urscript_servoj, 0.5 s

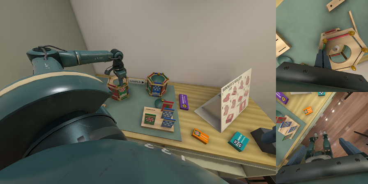R joints 119 41 -88 119 -60 97 -99, 329 -125 398, 0 0 -100, 0 -100 0, 110. L joints 84 94 -95 98 -91 79 -4, 346 537 168, 0 0 -100, 14 99 0, 2. Torso joints 481. Base. Head 48 44. Camera 84 61 593, 48 54 -69, 74 -67 0
servoj([2.0850, 0.7092, -1.5359, 2.0819, -1.0460, 1.6936, -1.7284]) # right
rq_move(0) # right
servoj([1.4731, 1.6325, -1.6668, 1.7076, -1.5903, 1.3737, -0.0671]) # left
rq_move(251) # left
set_torso([0.481])
set_base([0.000, 0.000, 0.0000])
set_head([0.8384, 0.7662])

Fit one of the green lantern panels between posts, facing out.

servoj([2.0850, 0.7080, -1.5360, 2.0812, -1.0461, 1.6937, -1.7281]) # right
servoj([1.4576, 1.6255, -1.6790, 1.7001, -1.5922, 1.3478, -0.0669]) # left
rq_move(255) # left
